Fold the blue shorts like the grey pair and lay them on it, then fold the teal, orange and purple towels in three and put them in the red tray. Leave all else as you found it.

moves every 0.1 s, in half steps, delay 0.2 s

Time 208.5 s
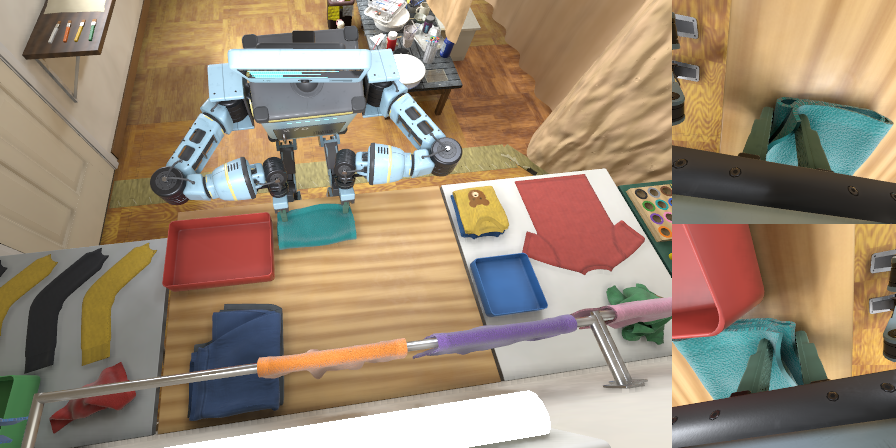C564 R457763383503597478485522596028e380707380 L512762392503597477515477404026e588702405

R500504493497500501500 L502504492497500501500
R501504494497500501493 L504504493497500501493
R500504493498500499500 L504504493497500498500
R501504494498500499500e498494499 L503504495497500498493
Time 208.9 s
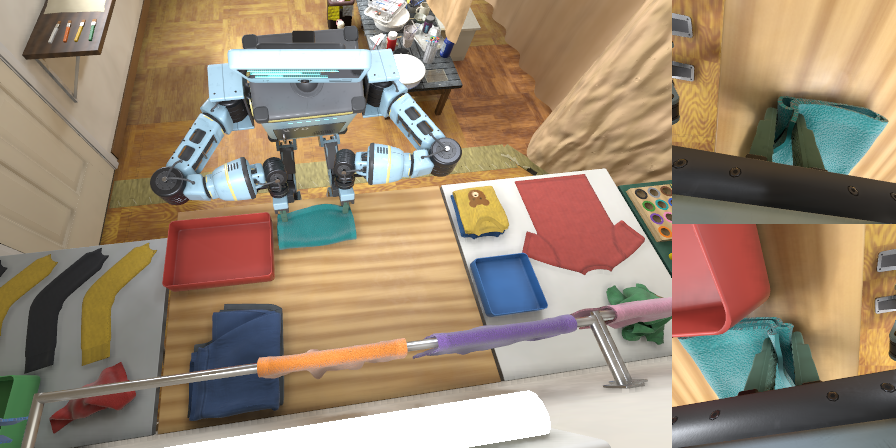C564 R457763382504597475485526595018e379707380 L512762391504597475515474405018e587701405

R500504496
L504506498500500500503
R499504497500500500508
hold
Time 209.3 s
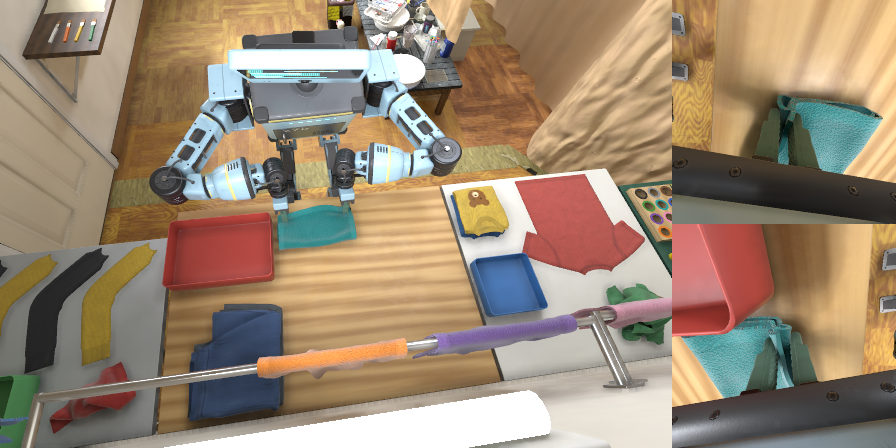C564 R458763381505596473485528595015e379706380 L512762390504596472515472405011e587701405

hold
R500500500 L501500498500500500500
hold
hold
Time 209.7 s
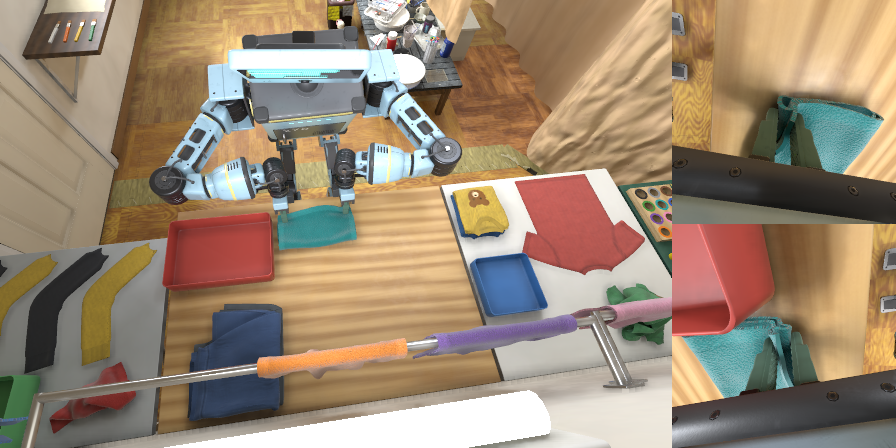C564 R458763381505596472485528595016e379706380 L512762390504596472515472405015e588701405

hold
hold
R500502496500500500490 L501502498500500500493
L502502497500500500493
R499502497500500500494 L502504497500500500493
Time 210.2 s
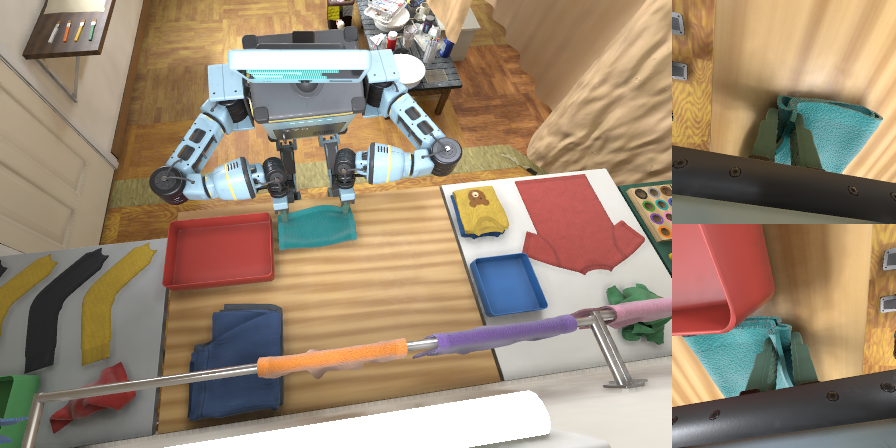C564 R458762381505596473485528595015e379706380 L512762390504596472515471405015e588701405

R499502497500500500494 L501504498503500499495
R501502498500500500494 L501504498503500499495
L501504498500500500495
hold
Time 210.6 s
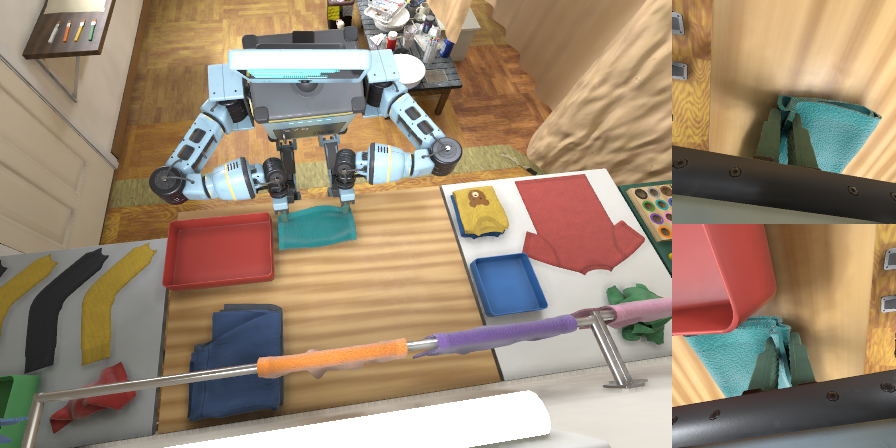C564 R458762381505596472485528595013e379706380 L512762389504596472515472405009e588701405

L502504501
hold
hold
R500494496 L503496499
R501486494 L502488497503498499500
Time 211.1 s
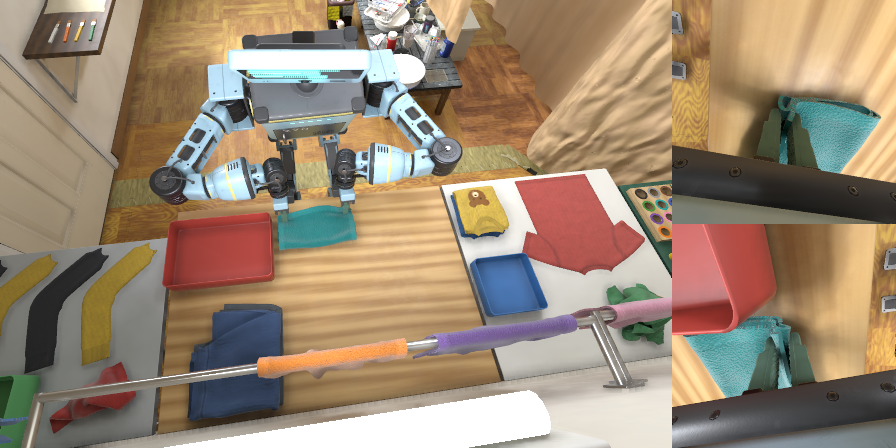C564 R458762380505596472485528595013e379706380 L512761389503596471515471405009e588701405

R502476492502500501500 L504478493
R502468489 L503470490503500499500
R503460488502500501500 L503462486503500499500
R503454483503500499500 L504456484504500500500
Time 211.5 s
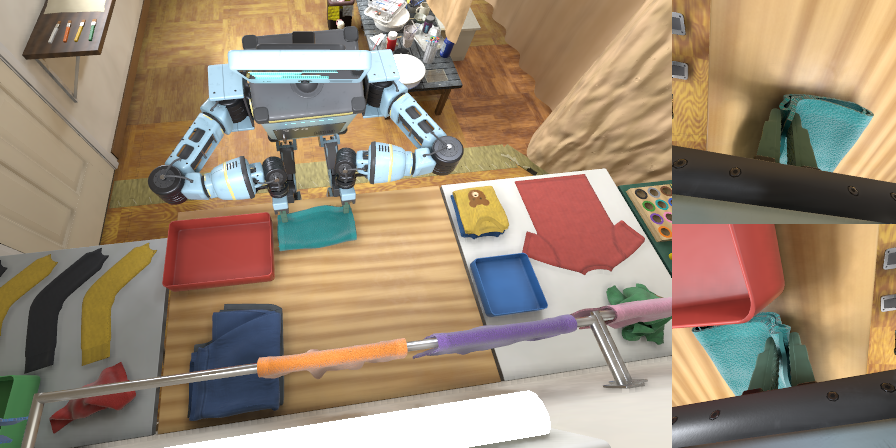C564 R458759379504596473485527595013e380704380 L513758388504596473515472405009e588700405

R503450479504500500500 L504448477504500500500
R504444472506500501500 L504446472506500501500
R506442466506500501500 L506444466507500500500
R508442463506500501500 L507444465509500501500
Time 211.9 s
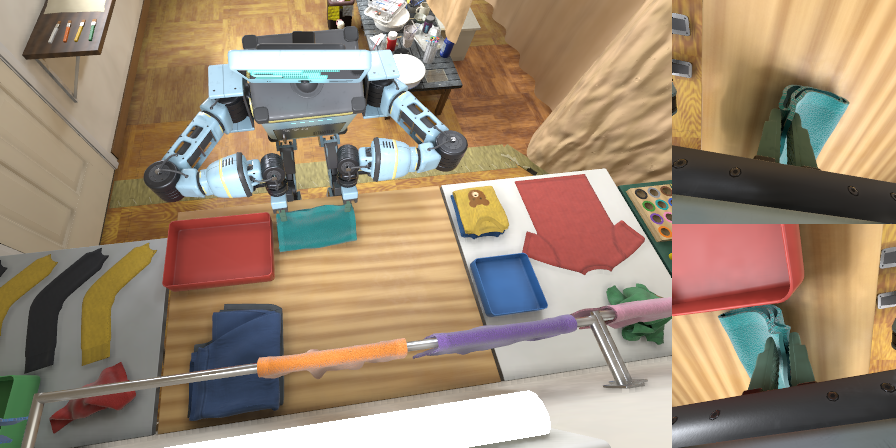C564 R459749375504597476485525596013e380699379 L514748384504597476515475404009e589694406

R506444462508500502500e509464496 L506444462508500502500e497468501
R507444460508500502500 L507446460506500501500e496470500
R506444457506500501500 L509446457506500501500e492472498
R507448456504500500500 L507448456506500501500
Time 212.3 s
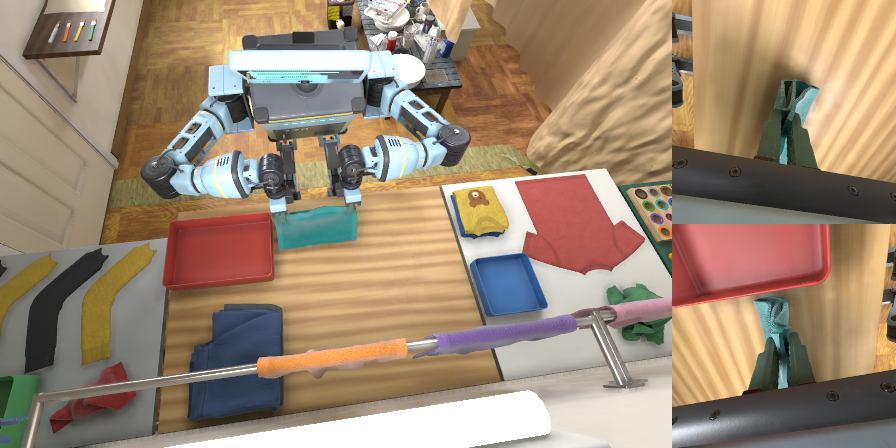C564 R460736367503598481485519597013e381692378 L515736376503598482515481403009e588688406

R505450455504500500500 L506450453504500500500
R506450453504500500500 L509450452504500500500
R506450453504500500500 L508450454
R508448454 L508448454503500499500
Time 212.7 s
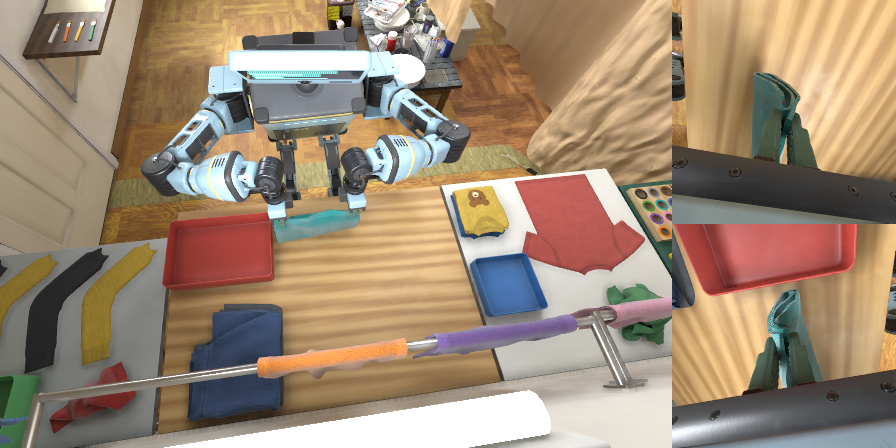C564 R462725357503599486485515598013e385687377 L516725366502599486515486402009e586683405

R504442456502500501500 L504444456503500499500
R499440458502500501500e520456502 L499440458503500499500
R489438459502500501500e511446509 L491438460
R481442461e506454510 L482442462502500501500
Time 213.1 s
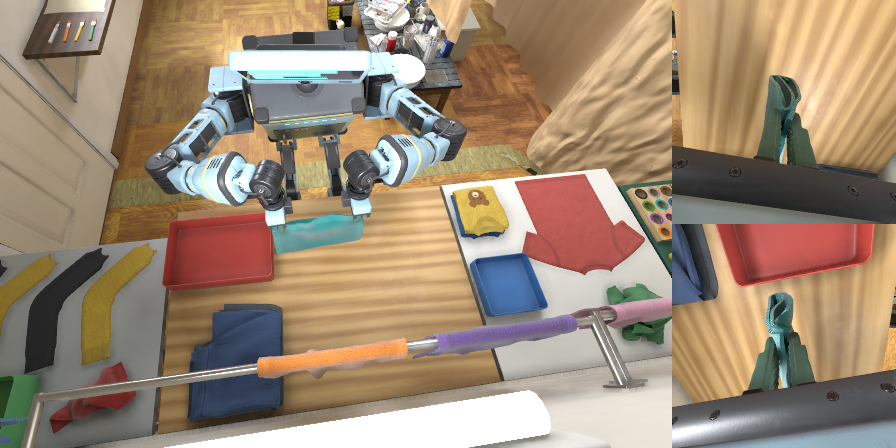C564 R463713348502599489484512598012e390682376 L518713357502599489516489402009e581678403

R475458467e498464511 L475458467
R470474471500500500500e489474512 L471474470
R461486475e480486511 L464488475
R452492475e476496509 L454492476
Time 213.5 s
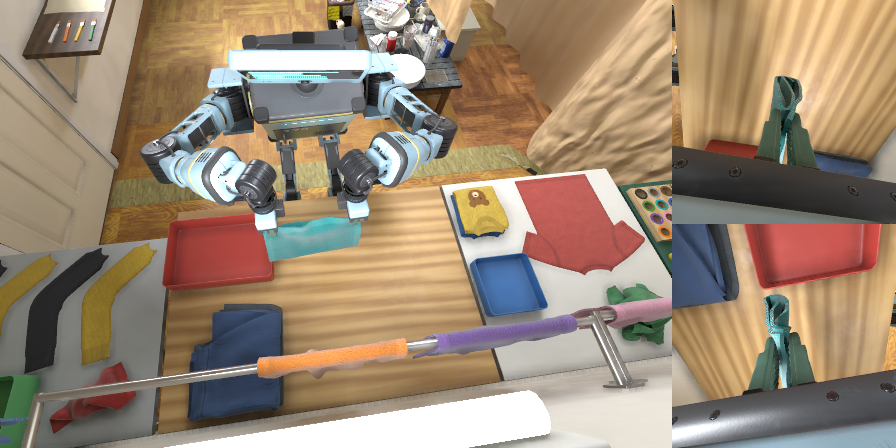C564 R459703340502599489484511598012e392672378 L513703349501600490516490402008e572672400

R444492477e468502512 L442492476
R437494478e465506512 L437494478
R435496481e464504514 L438496480
R438498483 L441498482
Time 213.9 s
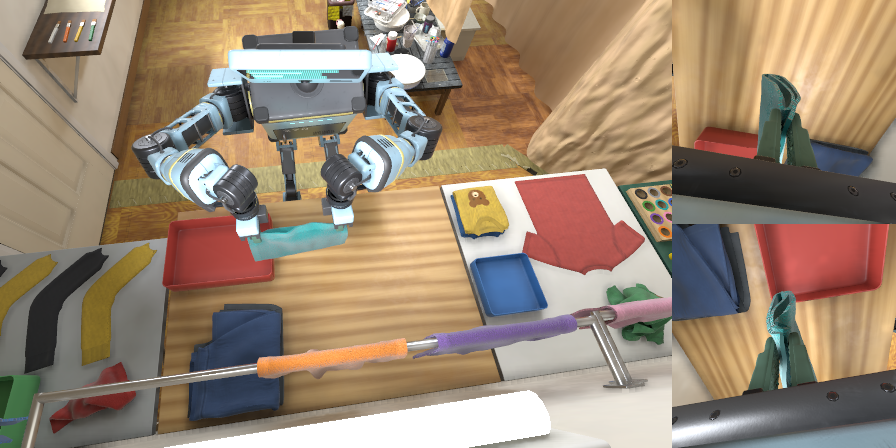C564 R448701335502599489484511598012e387670380 L503701344501600490516490402008e560669397

R445498487 L445498487
R452498491 L452500491
R462498494 L463500492
R472500496 L473498494
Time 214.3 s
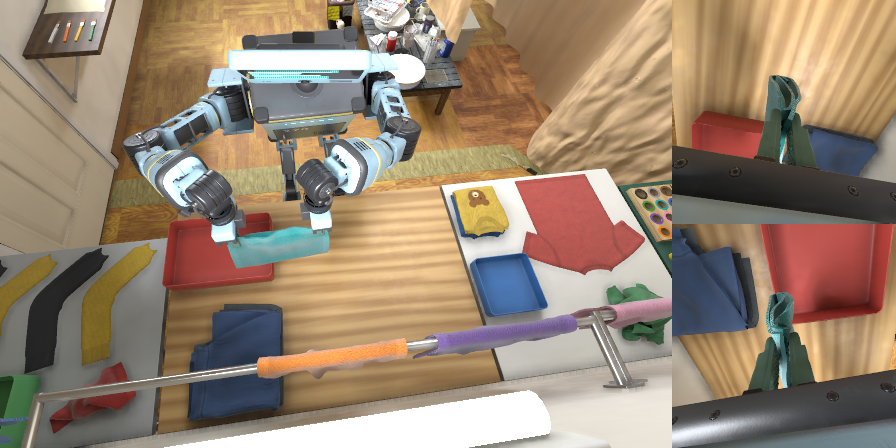C564 R435700331502599489484511598012e379672383 L490700340501600490516490402008e546668395

R486500497 L488498497
L497500501
R500500500
hold
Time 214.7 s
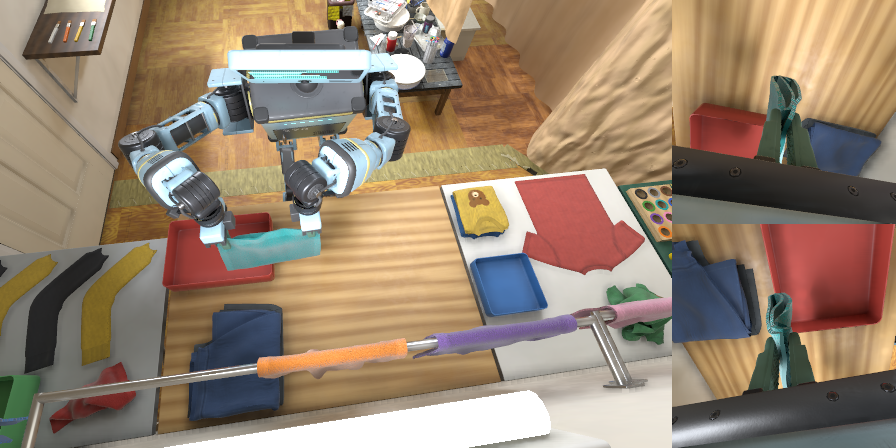C564 R430700330502599489484511598012e376673385 L485700339502599490516490402008e539668395

L500500500
hold
hold
hold
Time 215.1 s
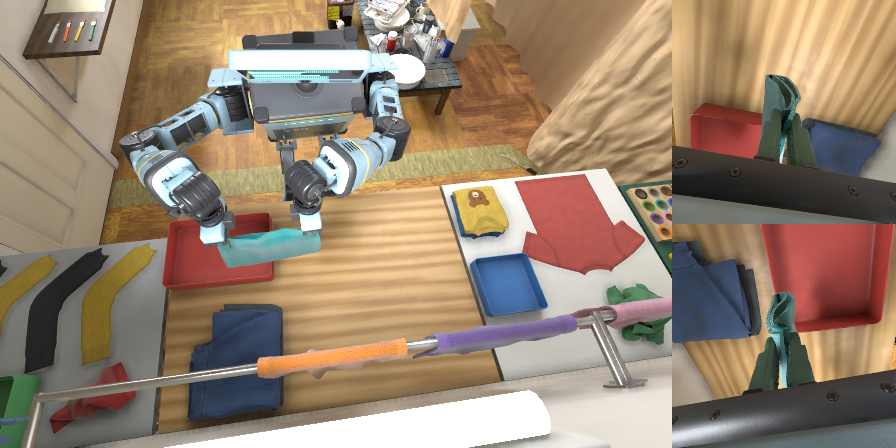C564 R430700330502599489484511598012e376673385 L485700339501599490516490402008e539668395

hold
hold
B500496500
B500491500
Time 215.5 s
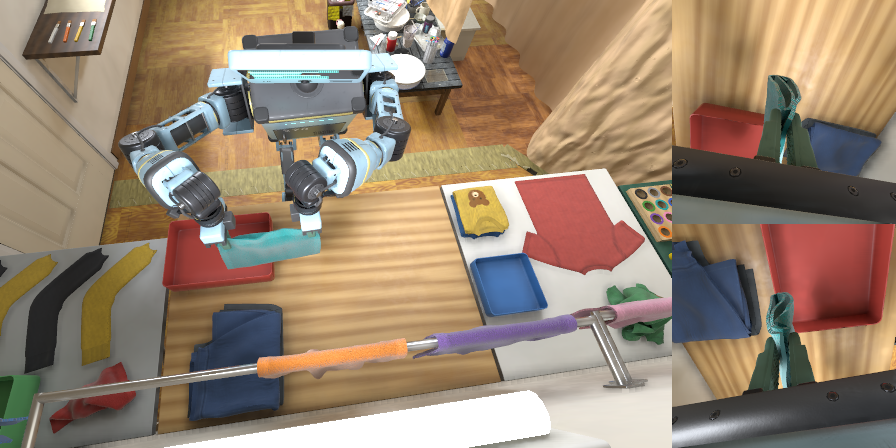C564 R431700330502599489484511598012e376673385 L485700339501599490516490402008e539668395

B500485500
B500480500
B500475500
B500471500
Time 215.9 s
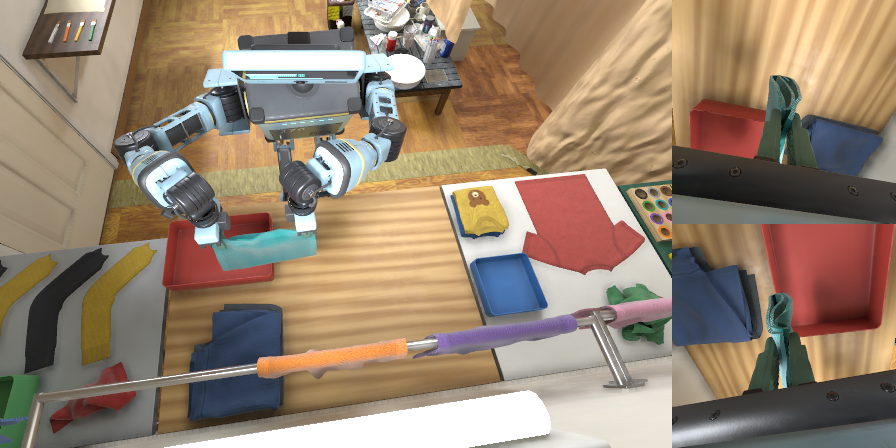C564 R426700330502599489484511598012e372673384 L481700339501599490516490402008e535668395

B500467500
B500465500
B500464499
B500464499
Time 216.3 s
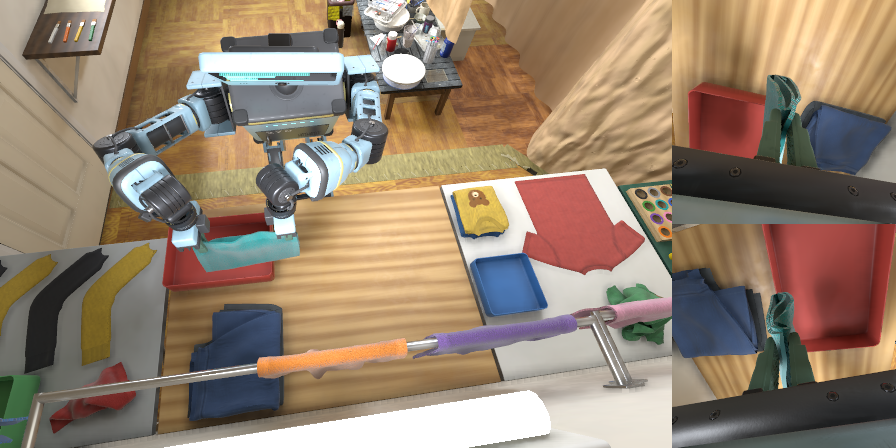C564 R413700328502599489484511598012e360673382 L468700337501599490516490402008e523668393

B500465500
B499466500
B499468500
B500471500
